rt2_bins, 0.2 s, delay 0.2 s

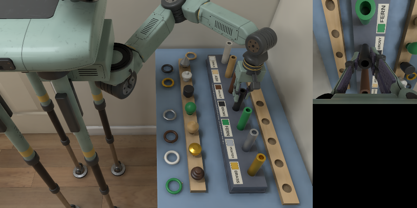R 680 -1 131, 0 0 -100, -100 0 0, 26. Base. Camera 356 -656 901, 1 62 -78, 100 -1 0

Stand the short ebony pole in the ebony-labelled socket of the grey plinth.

0 128 127 129 128 128 128 159 128 128 128
